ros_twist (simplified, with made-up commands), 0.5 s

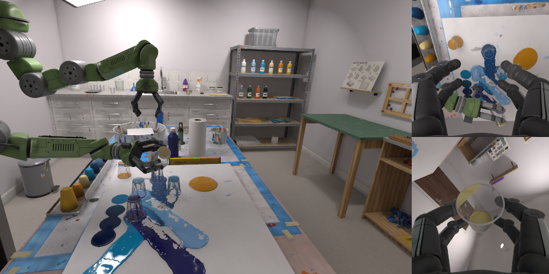R 670 -141 248, 92 -39 1, 32 77 55, 45, tips 18 -30 146, 18 30 146, -18 29 146, -18 -29 146. L 605 119 348, -2 -2 -100, 100 -6 -2, 63, tips 18 40 146, 18 -39 146, -18 -39 146, -18 39 147. Base. Camera 703 -877 559, 16 94 -31, 99 -15 3

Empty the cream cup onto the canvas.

right_twist: {linear: {x: -0.052, y: 0.055, z: 0.061}, angular: {x: -0.81, y: -0.33, z: 0.15}}
right_gripper: {position: 0.030}
right_thumb: {thumb_x: 0.000, thumb_y: 0.000, thumb_z: 0.000}
right_index: {index_x: 0.000, index_y: 0.000, index_z: 0.000}
right_middle: {middle_x: 0.000, middle_y: 0.000, middle_z: 0.000}
right_ring: {ring_x: 0.000, ring_y: 0.000, ring_z: 0.000}
left_twist: {linear: {x: 0.026, y: -0.231, z: 0.043}, angular: {x: -0.03, y: 0.03, z: -0.07}}
left_gripper: {position: 0.063}
left_thumb: {thumb_x: 0.000, thumb_y: 0.000, thumb_z: 0.000}
left_index: {index_x: 0.000, index_y: 0.000, index_z: 0.000}
left_middle: {middle_x: 0.000, middle_y: 0.000, middle_z: 0.000}
left_ring: {ring_x: 0.000, ring_y: 0.000, ring_z: 0.000}
cmd_vel: {linear: {x: 0.000, y: 0.000}, angular: {z: 0.000}}
